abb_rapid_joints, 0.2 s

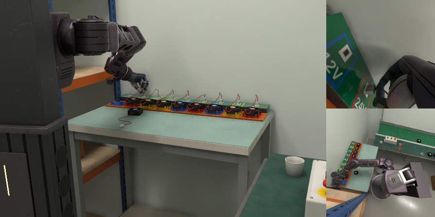R joints 87 8 -122 58 49 -77 75, 650 -151 41, -4 -56 -82, 95 -27 14, 0, tips 13 34 90, 16 41 91, 5 38 53, -9 36 47, -18 35 43. Torso joints 620. Base. Camera -884 -584 379, 94 22 -25, 22 -98 -3
MoveAbsJ [87.1,8.3,-122.1,57.7,49.1,-77.4,74.5], vmax, fine, tool0;
g_MoveTo 0.0;
Set_thumb [13.4,34.2,89.7];
Set_index [16.3,41.1,90.7];
Set_middle [5.5,37.7,53.0];
Set_ring [-8.5,36.0,46.7];
Set_little [-18.3,35.3,42.9];
Set_torso [620.1];
Set_base [0.0,0.0,0.0];

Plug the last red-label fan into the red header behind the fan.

MoveAbsJ [86.2,8.3,-122.2,57.1,48.7,-76.9,74.8], vmax, fine, tool0;
Set_thumb [15.8,43.7,84.7];
Set_index [18.5,31.5,84.5];
Set_middle [5.4,37.5,53.2];
Set_ring [-8.9,35.5,47.0];
Set_little [-17.8,35.0,42.9];
